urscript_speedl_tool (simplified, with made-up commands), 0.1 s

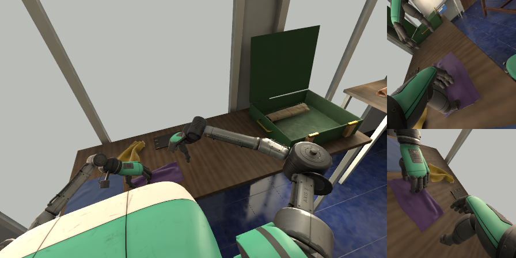R -105 578 536, 0 100 1, -71 -1 71, 76, tips 15 1 125, 21 92 125, 4 92 125, -12 92 122, -28 94 108. L -292 680 467, 3 100 0, -93 2 -36, 46, tips 15 -16 125, 21 -77 126, 4 -78 125, -13 -78 122, -27 -80 109. Base. Camera 700, -5 63 77, 100 8 0

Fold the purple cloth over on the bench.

right: speedl(in_tool([0.000, 0.000, 0.000, 0.00, 0.00, 0.00]), a=5)
right: rq_move(55)
right: set_thumb([0.000, 0.000, 0.000])
right: set_index([0.000, 0.000, 0.000])
right: set_middle([0.000, 0.000, 0.000])
right: set_ring([0.000, 0.000, 0.000])
right: set_little([0.000, 0.000, 0.000])
left: speedl(in_tool([0.005, 0.000, 0.012, 0.00, 0.00, 0.00]), a=5)
left: rq_move(133)
left: set_thumb([0.000, 0.000, 0.000])
left: set_index([0.000, 0.000, 0.000])
left: set_middle([0.000, 0.000, 0.000])
left: set_ring([0.000, 0.000, 0.000])
left: set_little([0.000, 0.000, 0.000])
set_base([0.000, 0.000, 0.00])
